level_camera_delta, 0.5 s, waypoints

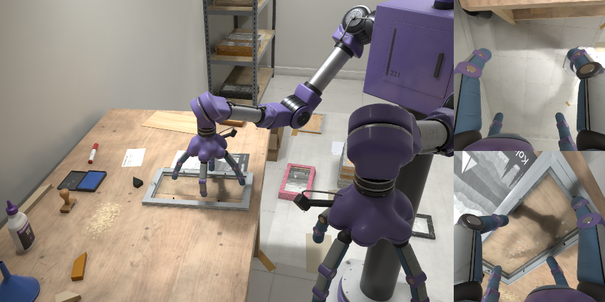R -93 804 1091, -4 100 0, -14 0 -99, 124, tips 0 -70 179, 117 0 177, 0 74 179, -116 0 177. L 224 565 482, 5 100 -4, -56 6 83, 195, tips 0 110 179, 110 0 179, 0 -110 179, -110 0 179. Camera 855, -2 54 84, 100 4 0

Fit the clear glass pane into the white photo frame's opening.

R488502501500500502484t500521496i499500501m500468495r499500500 L500500500
